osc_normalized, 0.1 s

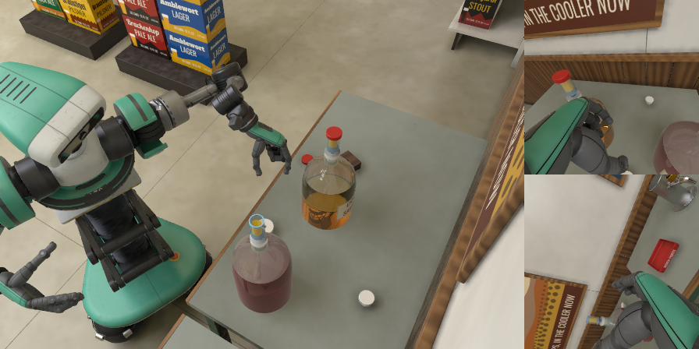R 493 -136 424, 12 98 17, 94 -6 -34, 96, tips 15 -12 123, 21 106 124, 4 106 125, -13 107 122, -28 104 102. L 476 409 328, 35 -25 -90, -53 -85 3, 37, tips 15 -12 125, 16 -83 126, 6 -44 72, -10 -40 65, -22 -39 58. Base. Camera 1092 7 1252, -53 32 -79, 57 82 -5

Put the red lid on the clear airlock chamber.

[0.000, 0.000, 0.000, 0.000, 0.000, 0.000, -1.00, 0.000, 0.000, 0.000, 0.000, 0.000, 0.000, 0.000, 0.000, 0.000, 0.000, 0.000, 0.000, 0.000, 0.000, 0.000, -0.086, 0.097, -0.070, 0.007, 0.007, 0.055, 0.04, 0.000, 0.000, 0.000, 0.000, 0.000, 0.000, 0.000, 0.000, 0.000, 0.000, 0.000, 0.000, 0.000, 0.000, 0.000, 0.000, 0.000, 0.000]
